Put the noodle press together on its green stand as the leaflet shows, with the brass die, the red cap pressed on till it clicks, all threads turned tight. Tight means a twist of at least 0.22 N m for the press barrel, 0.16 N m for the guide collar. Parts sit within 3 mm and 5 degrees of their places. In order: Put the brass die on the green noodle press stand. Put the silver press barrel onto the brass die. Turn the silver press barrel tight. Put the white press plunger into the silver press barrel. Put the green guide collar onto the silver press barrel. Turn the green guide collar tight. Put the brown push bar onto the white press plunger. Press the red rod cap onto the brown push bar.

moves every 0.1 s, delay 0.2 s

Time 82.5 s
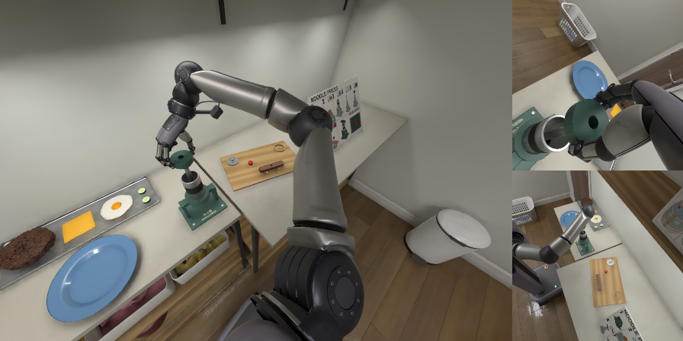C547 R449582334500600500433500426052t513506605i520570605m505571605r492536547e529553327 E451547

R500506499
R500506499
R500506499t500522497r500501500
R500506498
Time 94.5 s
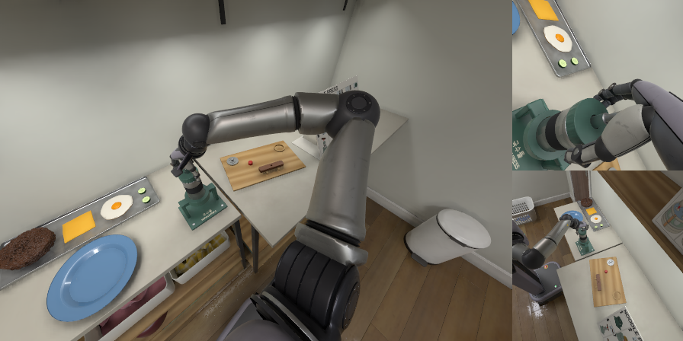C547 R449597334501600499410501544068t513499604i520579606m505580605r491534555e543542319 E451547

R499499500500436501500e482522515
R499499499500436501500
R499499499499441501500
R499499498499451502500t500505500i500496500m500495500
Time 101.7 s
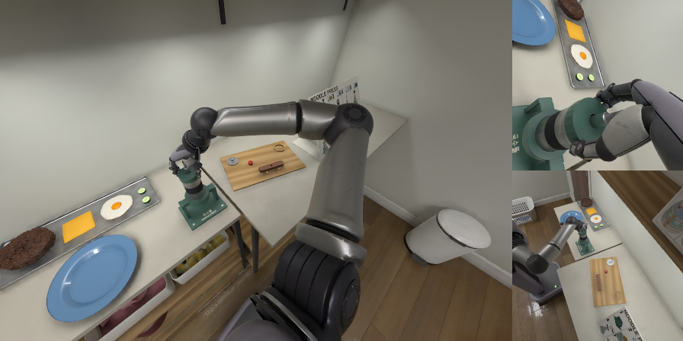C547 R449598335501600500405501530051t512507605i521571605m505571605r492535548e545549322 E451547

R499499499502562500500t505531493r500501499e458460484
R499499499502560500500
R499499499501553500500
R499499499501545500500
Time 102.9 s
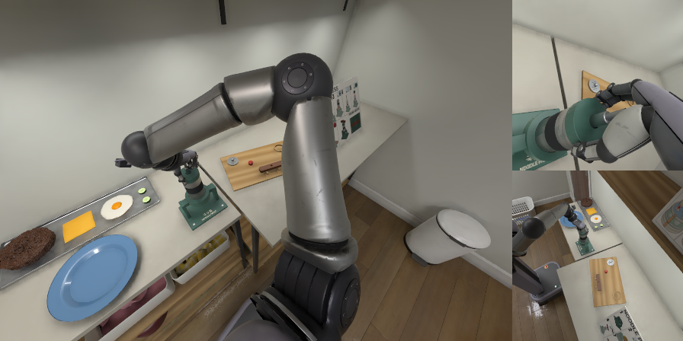C547 R449598335500600500523500597052t510507604i521571605m506571605r492536546e516526310 E451547

R500499498501511500500e492502499
R500499499500499500500t511531494m498483496
Rt513531494
hold
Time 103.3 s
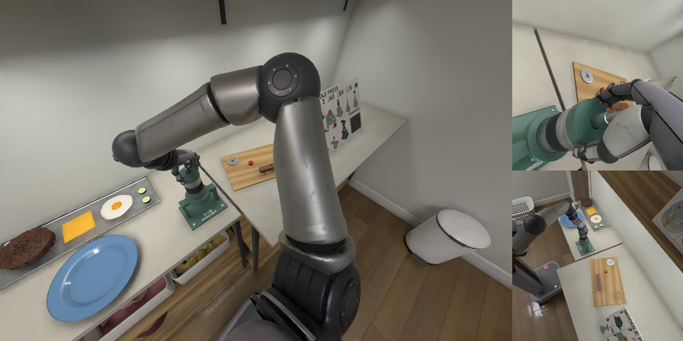C547 R449598335500600500537500593051t507507604i521570605m507572605r492536546e511526309 E451547

Rt513532493
hold
Rt510524497i497488499m499487498
Rt503508500i499496500m500496500
Rt499499500i500501500m500501500
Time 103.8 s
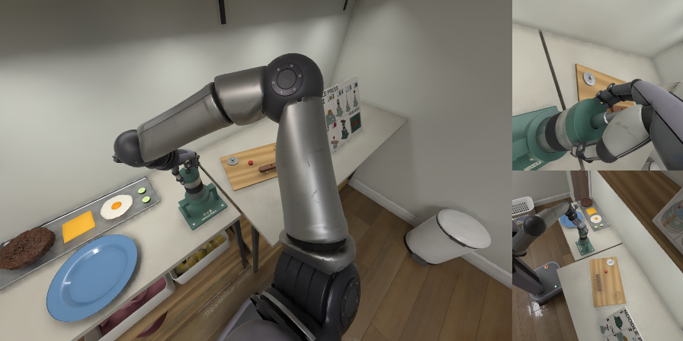C547 R449598335500600499532501595052t510507604i521570605m506572605r492536546e513526310 E451547

Rt499498500i500502500m500502500
Rt500497500i500503500m500503500
Rt500497500i500504500m500504500
Rt502492500i500509500m500508500r500499504
Rt502494500i499506500m499505500r500498506
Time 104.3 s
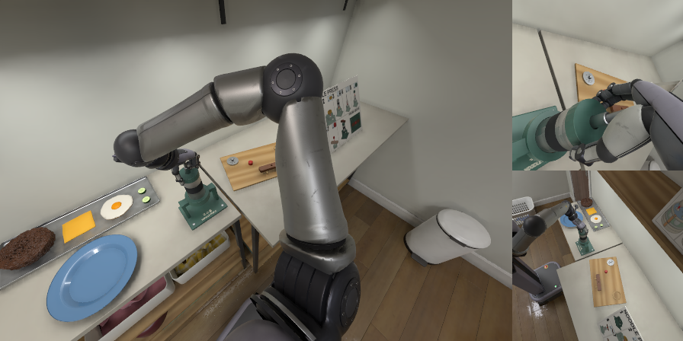C547 R449598335500600499533501594058t509503604i521573605m506574605r492536546e512526310 E451547

Rt502497500r500498507
Rt502501500
R500497499r500500503
R500489498r500500502
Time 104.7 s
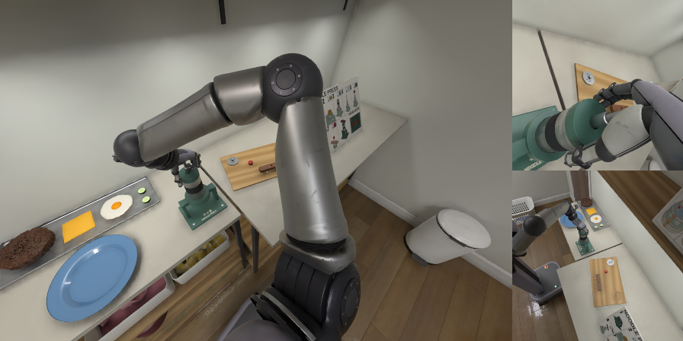C547 R449598335500600499534501594070t511497604i520580605m505580605r492534553e512526310 E451547

R501477499500499500500t500504500i500496500m500496500
R506465503500498500500t500512500i500488500m500488500
R514460509500496500500t500512500i500488500
R528474520500493500500t500512500i500489500m500488500
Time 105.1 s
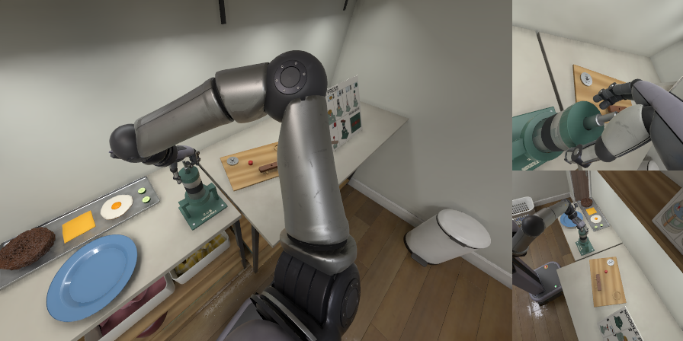C547 R449593335500600499533501594065t512501604i520577605m505578605r492534555e513525309 E451547

R541495529501490500500t500503500i500499500m500498500e551510511
R548517534501488500500t501513498i499494499m500493498r500500498e557520517
R550529535500487500500t500499500i500499500m500499500r500500501e558529518
R549535534500486500500t501509499i500493499m500493499r500500499e559541519
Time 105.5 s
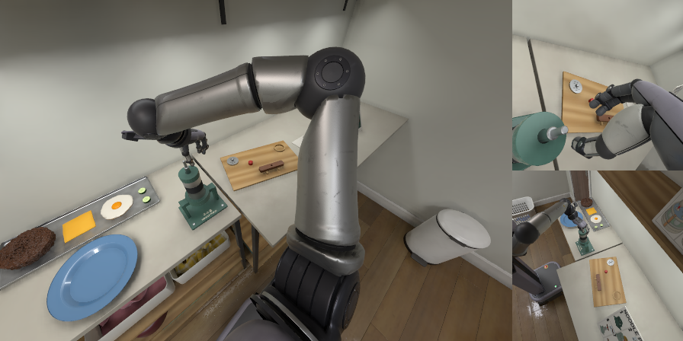C547 R459586342500600500525500597042t513512605i520567605m505567606r492534555e525525309 E451547

R548536533500486499500t500498500i500501500m500501500r500500501e563561522
R547537533500485499500t500499500i500500501m501500500e565583521
R547537533501485500500i500502501m500502501e563605514
R546537533501485500500
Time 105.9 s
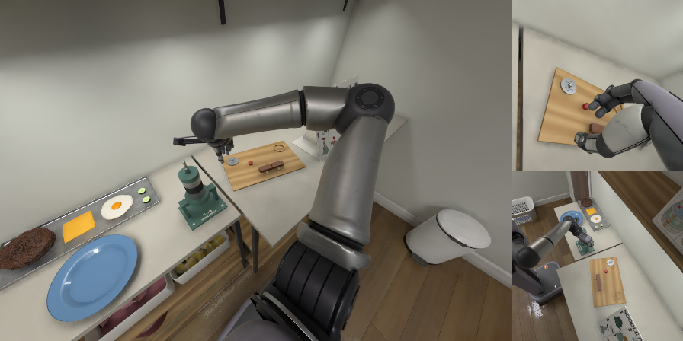C547 R476598354500600499509501600032t513518604i520563605m505563605r492534555e545538316 E451547

R545537531501485500500e538620490
R545538531500485499500e528599479
R549539533500486499500e523570472
R553538535500486499500e522545470
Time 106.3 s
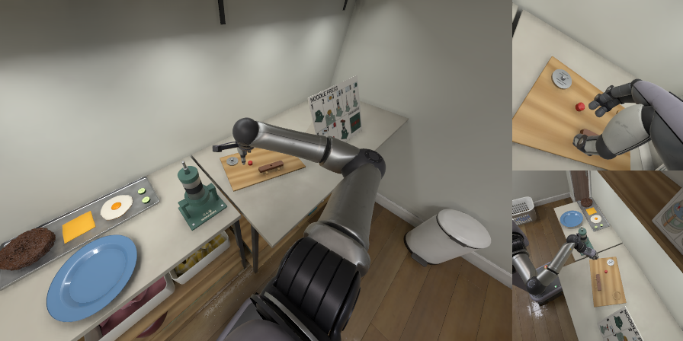C547 R490610366499600500490500599036t513515604i520564606m505564606r492534555e563574318 E451547

R552537535501486499500
R547533532501487499500
R539529527501488499500
R529522520501489500500
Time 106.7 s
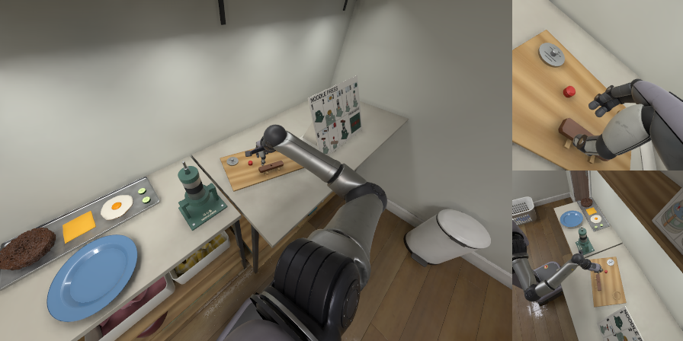C547 R507623378500600499473501596036t513515604i520564606m505564606r492534555e570594309 E451547

R520515514501490500500
R512508508501493500500
hold
R501501501
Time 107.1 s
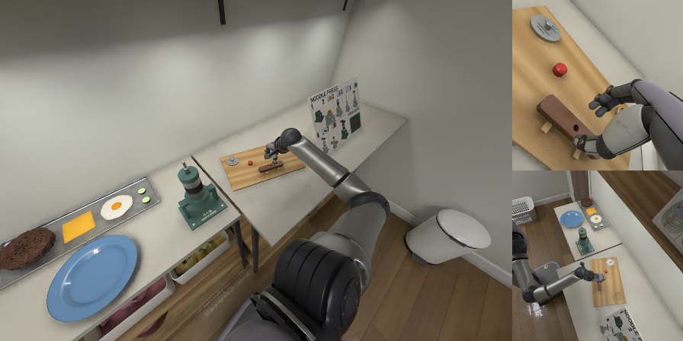C547 R517630384500600500461500592036t513515604i520564606m505564606r492534555e573598305 E451547

hold
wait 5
R498500500
hold
hold
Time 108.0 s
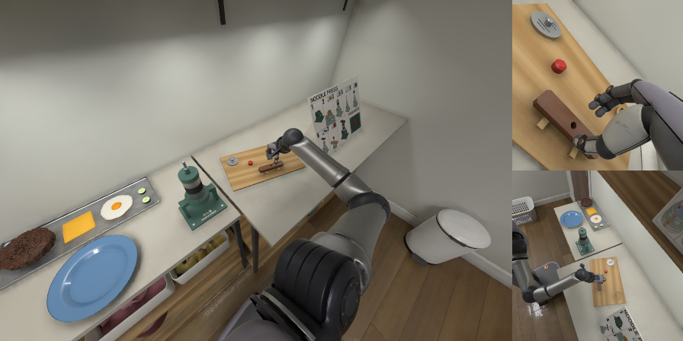C547 R518631385500600500460500591036t513515604i520564606m505564606r492534555e573599305 E451547

R499499499
hold
hold
R499506499
R498514499
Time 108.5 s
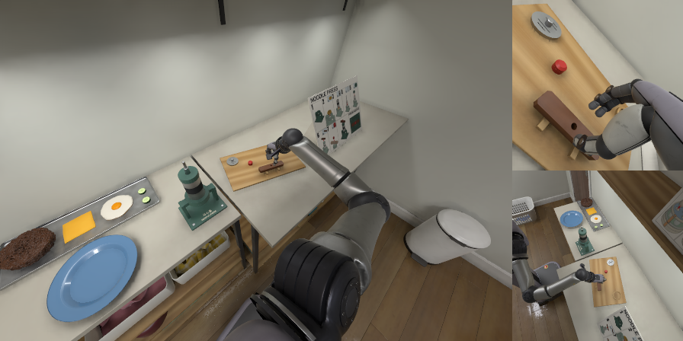C547 R518631385500600500460500591036t513515604i520564606m505564606r492534555e573599305 E451547

R498520499
R499520499e499506498
R499517499e499506498
R499512499t500504501i500494500m500495500
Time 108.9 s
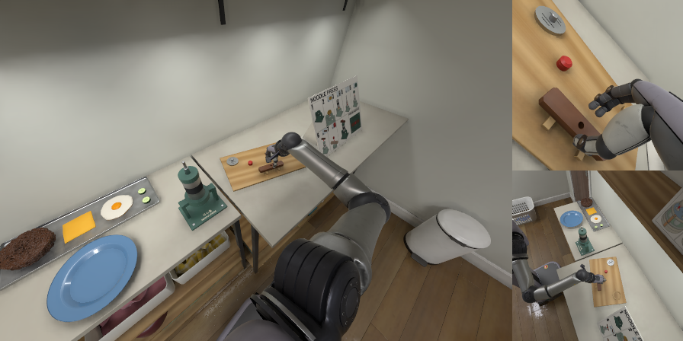C547 R517636385500600500460500591036t513515604i520564606m505564606r492534555e573599305 E451547

R499507500m500494500
Rt500505500i500493499
Rt500506500i500493500m500494500
Rt500506500i500494500m500494500
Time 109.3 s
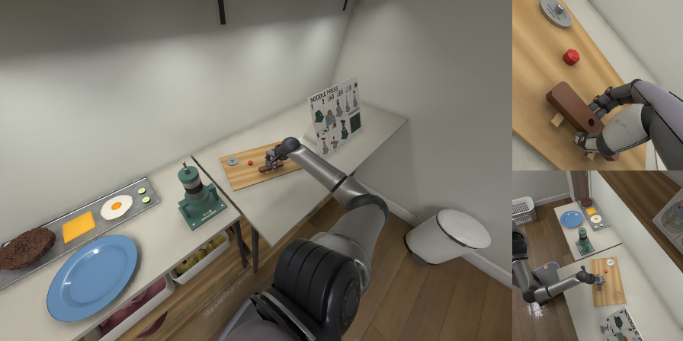C547 R517640385500600500460500591028t513518605i520559606m505559606r492534555e573600304 E451547

Rt499500500i500500499m500494500
Rt500505499i500497499m500498499
Rt501513496i499494498m500496497r500500498
Rt502521494i499491498m500493496
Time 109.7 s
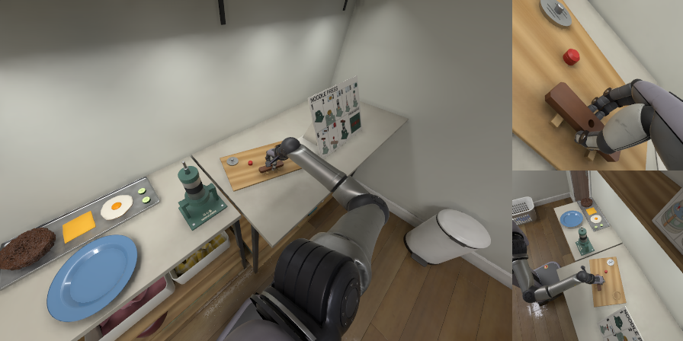C547 R517640385500600500460500591024t513519605i520556605m505555606r492534555e573600304 E451547

R500495499i499491497m500492496r500500497
R500488499t502519494i499490497m500491496
R498477498r500500498
R495466496m499491497r500500498
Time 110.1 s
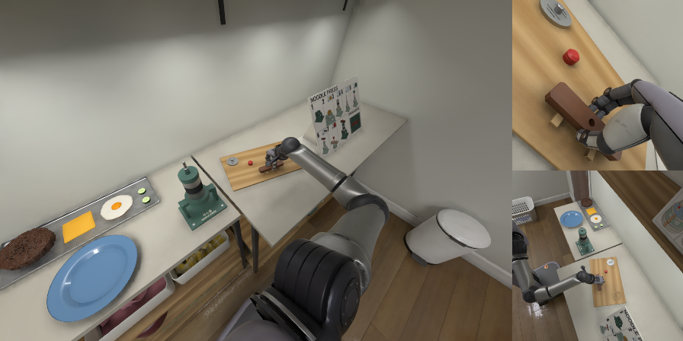C547 R518640385500600500460500591021t513522605i520555605m505556605r492534553e573600304 E451547

R488457492500499500500r500500498
R479452485500498500500e497491508
R470450478500497500500t502519494i498490497r500500498
R463452473500496499500
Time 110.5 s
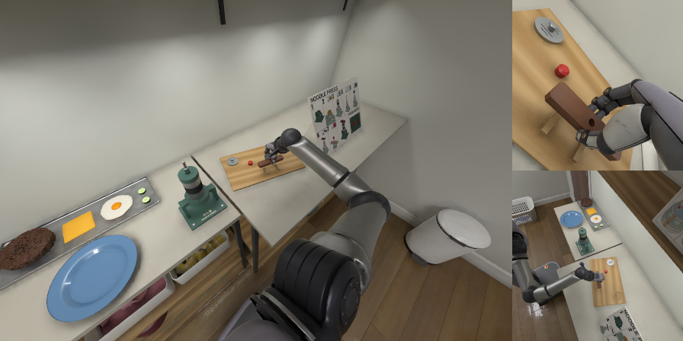C547 R515628384500600500459500591021t513522604i521555605m505555605r492534551e573598305 E451547

R458455470500496499500
R456458468499495500500r500501498
R455460467500495500500
R455461467500495500500
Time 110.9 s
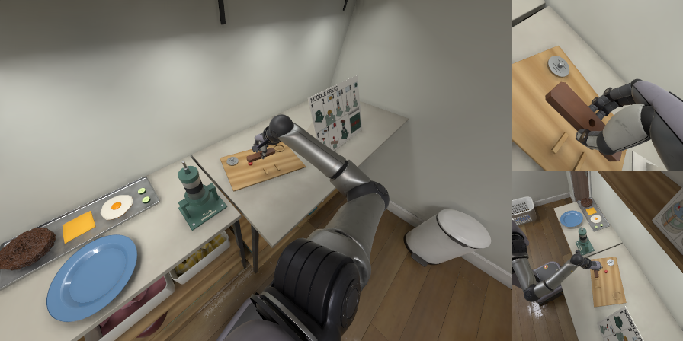C547 R503613375500600501455500589021t513522604i520555605m505555605r492534549e571593310 E451547

R455461467500495500500
R455461467499495500500r500501500
R455460467499494500500
R455461467500494500500
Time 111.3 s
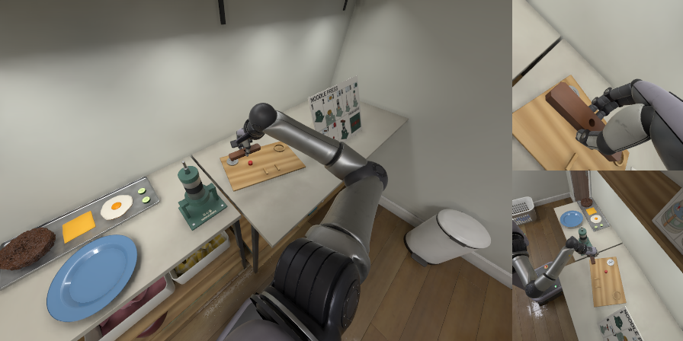C547 R488599364500600500450500587021t513522604i520555605m505555605r492535547e567581316 E451547

R455461467500494501500
R455461467500495501500e471453507
R455460467500495501500e467455505
R454461466500495500500
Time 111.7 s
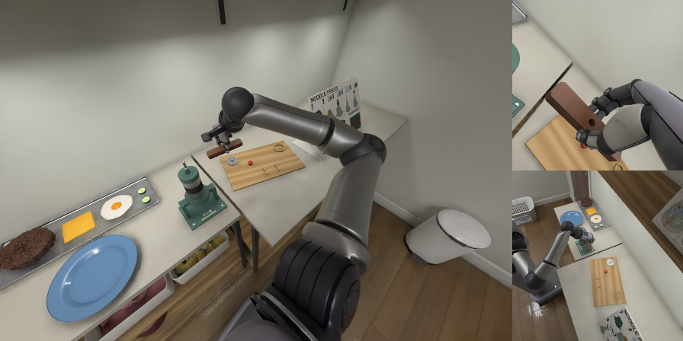C547 R473586353500600500444500583021t513522604i520555605m505555605r492535547e559565320 E451547

R453465465500495500500
R452472464500495500500
R458488469500495500500
R470508478500495501500
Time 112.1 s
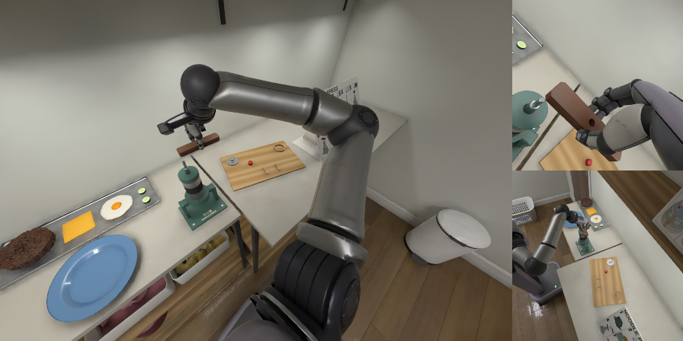C547 R458574342500600500440500580021t513522604i520555605m505555605r492535547e548549321 E451547

R484521488499496501500
R494524495499496501500
R498517498500497500500
hold
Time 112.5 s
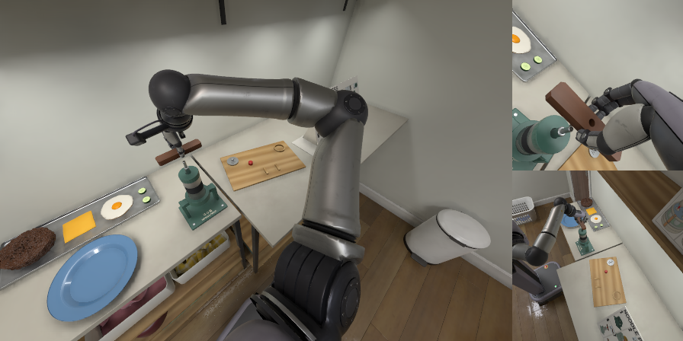C547 R449576335500600500436500577021t513522604i520555605m505555605r492536547e539542321 E451547

hold
hold
hold
hold
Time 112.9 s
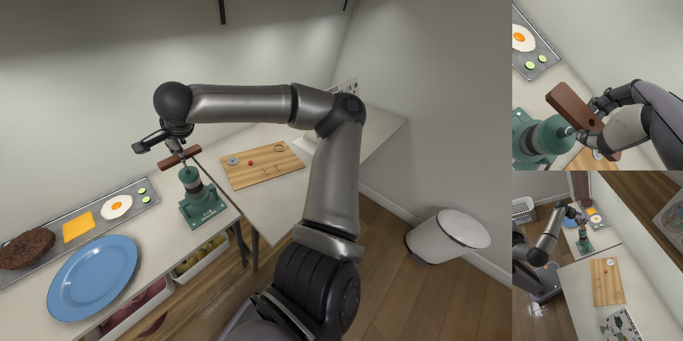C547 R448579335500600500434500575021t513522604i520555605m505555605r492535547e539543321 E451547

hold
R500500498500500501500
R501503498499500502500
R502505498
R502506499
R501506499
R500507499
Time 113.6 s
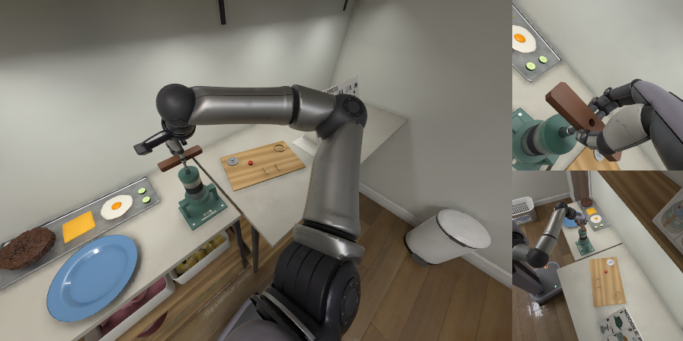C547 R449580335499600499434500575021t513522604i520555605m505555605r492536547e540544321 E451547

R499507498
R499507499
R499506499
R500506499
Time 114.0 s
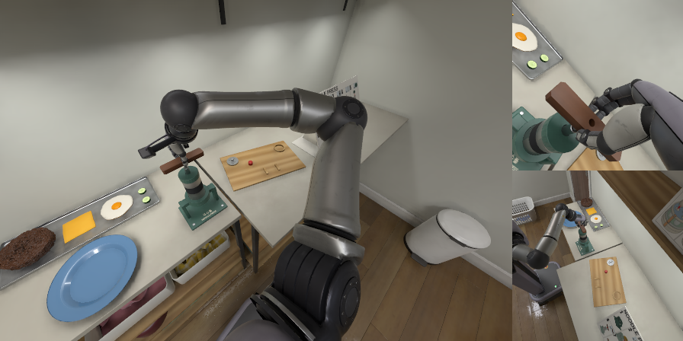C547 R449583335498600499434500575021t513522604i520555605m505555605r492536547e541545322 E451547

R500507499
R500507499
R500507499e501506503
R499506499
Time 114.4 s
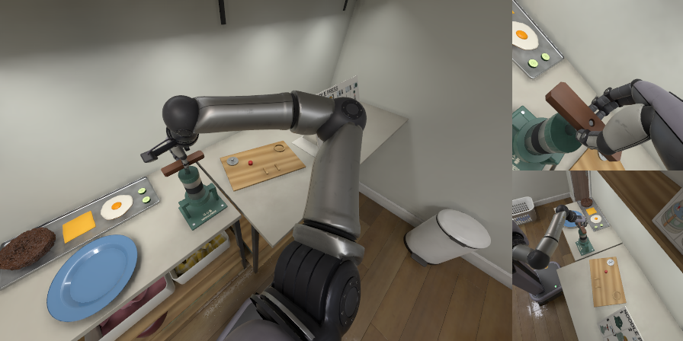C547 R449585335498600499434500575021t513522604i520555605m505555605r492535547e541546322 E451547

R499505499
R499503499
hold
hold
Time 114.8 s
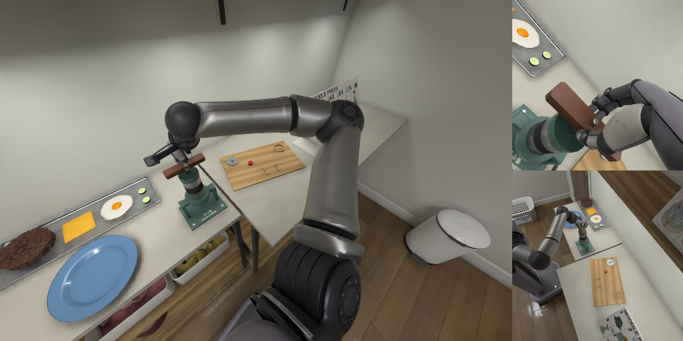C547 R449588335498600499434500575021t513522604i520555605m505555605r492536547e541548323 E451547

hold
hold
R500500499
R500501499
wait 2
Rt501512497i499494498m500495498
Rt500502500i500499500m500499500
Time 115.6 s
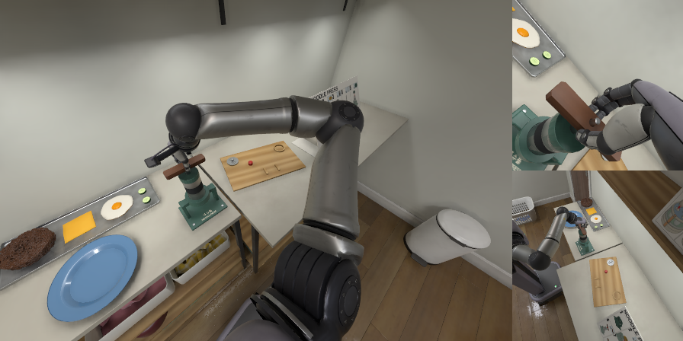C547 R449588335498600499434499575022t513521605i520556605m505556605r492536547e541548323 E451547

Rt500499500i500501500m500501500
Rt500498500i500502500m500502500
Rt500497500i500504500m500504500
Rt500494500i500506500m500507500r500500501
Rt500495500r500499504
Rt500497500m500503500r500498505
Rr500498505
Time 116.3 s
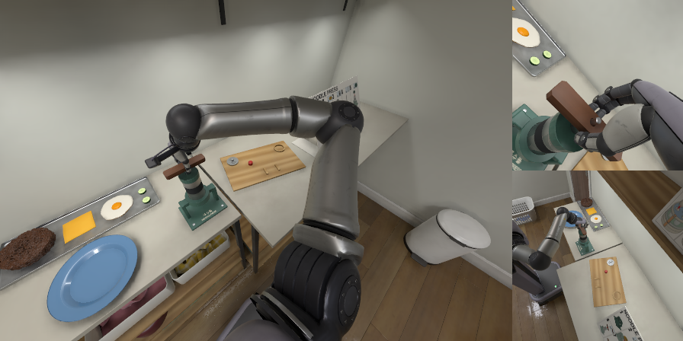C547 R449589335499600499434500575030t513518605i520560605m505560605r492536548e541548323 E451547

Rt500501500r500499504
R500495499r500500503
R500487499
R501475500t500503500i500499500m500499500
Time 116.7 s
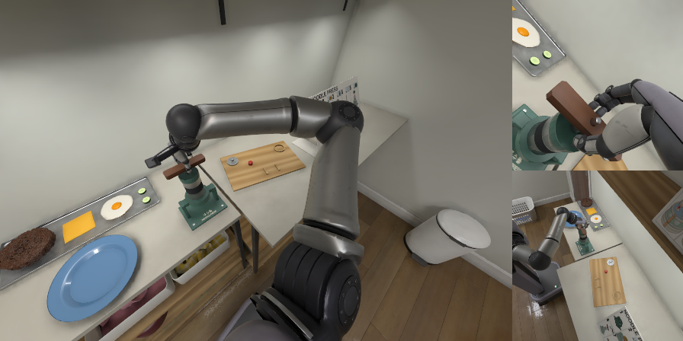C547 R449589335498600499434500575036t513515605i520563605m505563605r492533553e541548323 E451547

R504464504500501500500t500507499i500496500m500496499r500500499
R510463512t500501500i500499500m500499500r500500501
R520476526500502500500
R529495537r500500501
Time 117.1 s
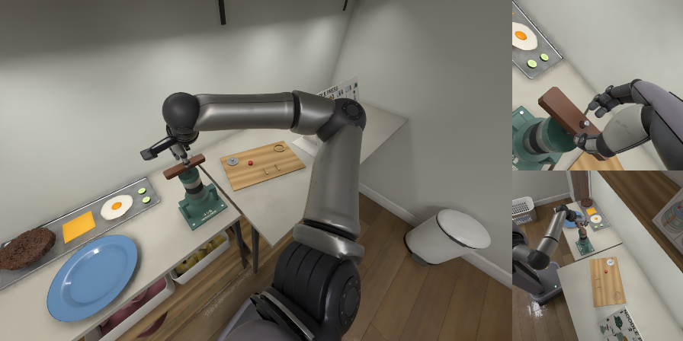C547 R450582335498600499434500575031t513518605i520562605m505562605r492534555e541546322 E451547

R534514543500502500500
R535525544501502500500
R534530543501503499500
R533532543
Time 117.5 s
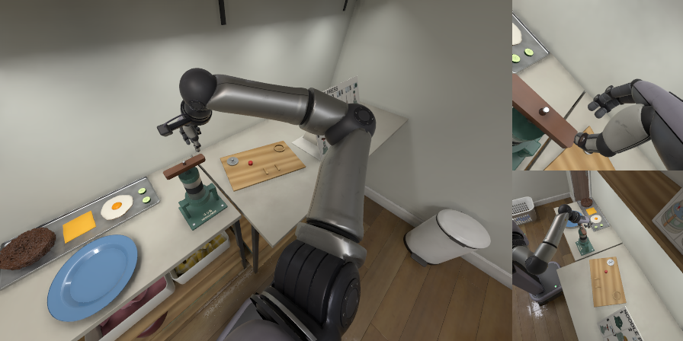C547 R458578346498600499436500577032t513517605i520562605m505562605r492534556e547550322 E451547

R533533543500503499500
R534534543500503499500
R534533543500503500500
R534533542501503500500
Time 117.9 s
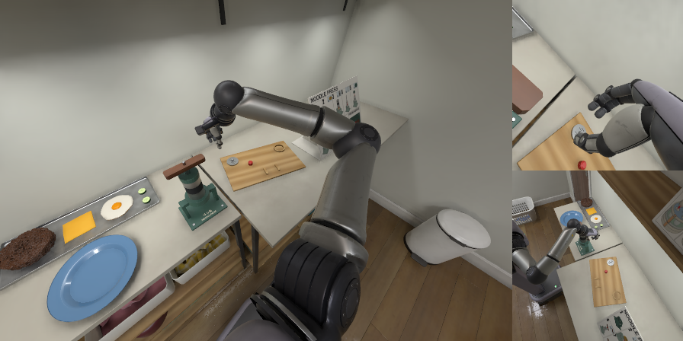C547 R468587359499600499438500578032t513517605i520562605m505562605r492534556e555560322 E451547

R533533542501503499500
R533535541501503499500
R531538540501503499500
R528543536
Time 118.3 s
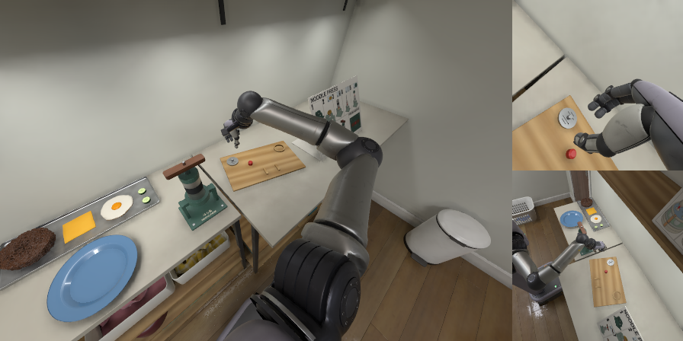C547 R480600376499600499441500581032t513517605i520562605m505562605r492534556e559568321 E451547

R524548530500503499500
R518551523
R511549514501503500500
R506543507
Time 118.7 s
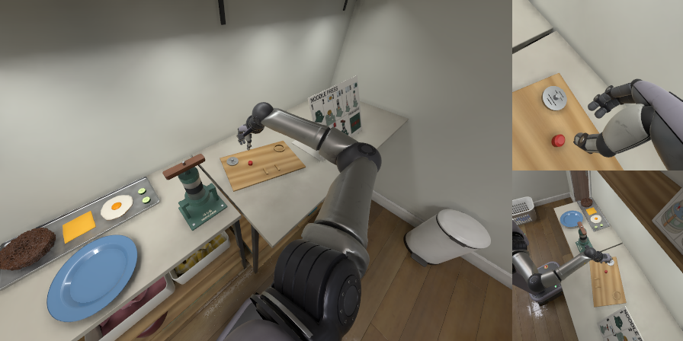C547 R490614389499600499443500582032t513517605i520562605m505562605r492534556e560572320 E451547

R502533502501502500500
R500522500
R499512499
R499505499500501500500
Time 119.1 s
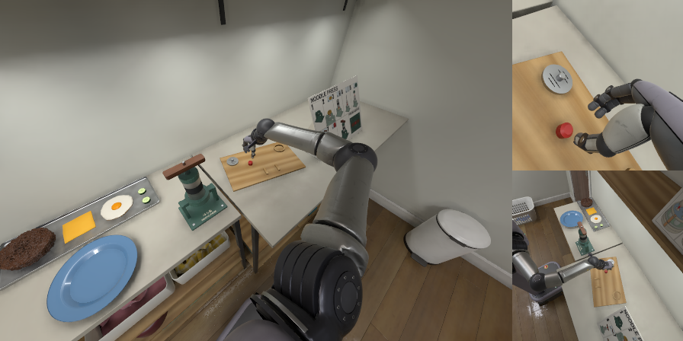C547 R493629393500600500445500584032t513517605i520562605m505562605r492534556e559572321 E451547

hold
R500499499
hold
R500499499
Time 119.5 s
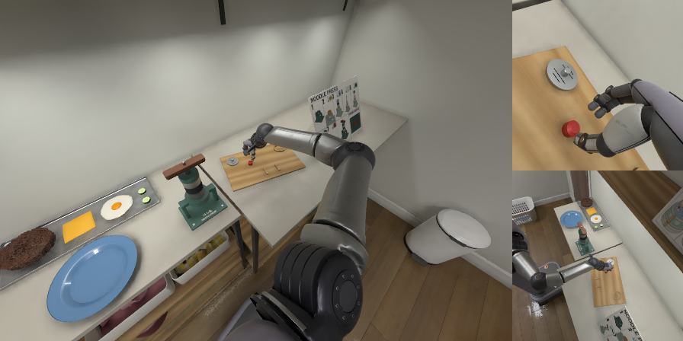C547 R493633393500600500446500584032t513517605i520562605m505562605r492534556e558572322 E451547

R500505499e500504501
R500513499
R501519499
R500521499
R500518499
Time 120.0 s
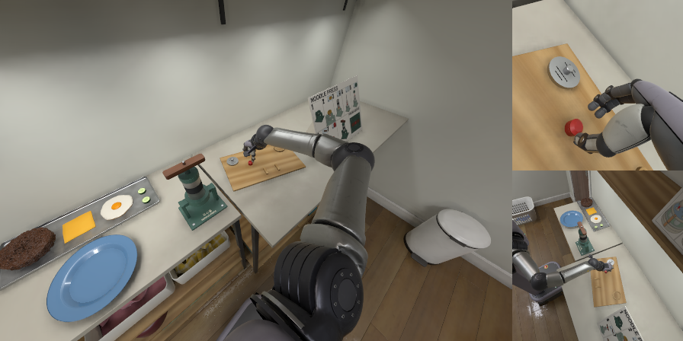C547 R493635393500600500446500584032t513517605i520562605m505562605r492534556e558572322 E451547

R500514499t500503500i500497500m500497500
R500509499t500506500i500495500m500495500
Ri500495500m500495500
Rt500505500i500495500m500495500
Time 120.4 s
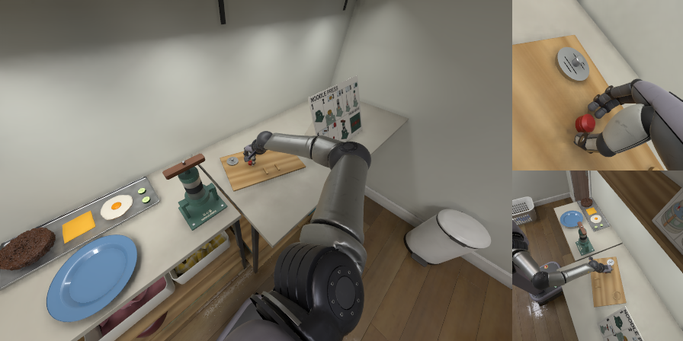C547 R494641393500600500446500584029t513518605i520560605m505560605r492534556e556573323 E451547

Rt500505500i500495500m500495500
Ri500495500m500495500
Rt500501500i500494500m500494500
Rt500504499i499498499m500498499
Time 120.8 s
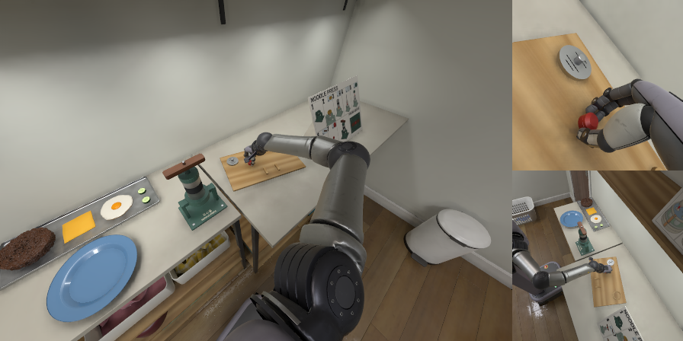C547 R494642393500600500446500584018t513524605i520554606m505554606r492534556e556573323 E451547

Rt501510497i499497498m500497498r500500498
R500496499t501516495i499496498m500496497
R500489499r500500497
R499479498t501513496i499494498m500494497
